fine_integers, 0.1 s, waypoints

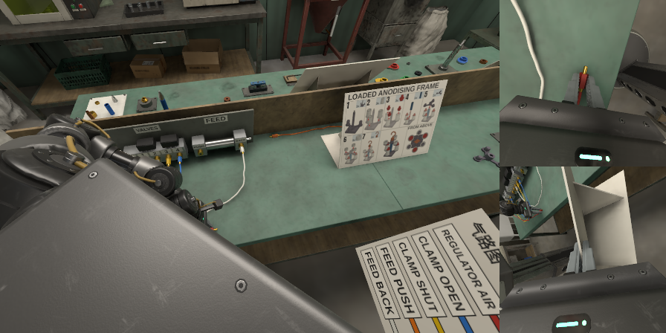R 330 -375 320, 6 62 -79, 53 -69 -50, 3. L 237 287 14, 15 -17 -97, -76 -65 0, 15. Base. Head 33 55. Camera 111 39 738, 48 31 -82, 54 -84 0
32996,-37540,31952,-24105,-6679,-3116,276,23740,28711,1433,27552,-12584,3154,1513,0,0,0,5736,9606

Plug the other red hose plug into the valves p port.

32987,-37521,32035,-23987,-6740,-3063,0,23749,29063,3626,27515,-12640,3206,10,11,1,-8,5685,9591
